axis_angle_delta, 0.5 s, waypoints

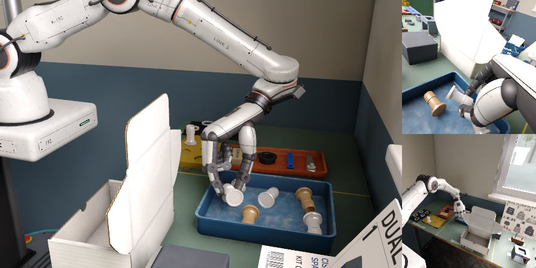R 677 -77 58, 12 -35 -93, -82 -56 11, 8, tips 21 45 176, 23 85 178, 9 63 98, -14 57 87, -30 57 78. Base. Camera 866 -813 478, -30 88 -36, 95 33 0

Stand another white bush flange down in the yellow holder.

position: -3.2 5.7 3.1; rotation: -0.28 0.48 0.83 32.8; gripper: 0.0; thumb: 0.1 1.3 -0.3; index: 0.1 -1.1 -0.4; middle: 0.0 0.1 -0.8; ring: -0.1 0.2 -0.6; little: 0.0 0.2 -0.5
base: 0.0 0.0 0.0
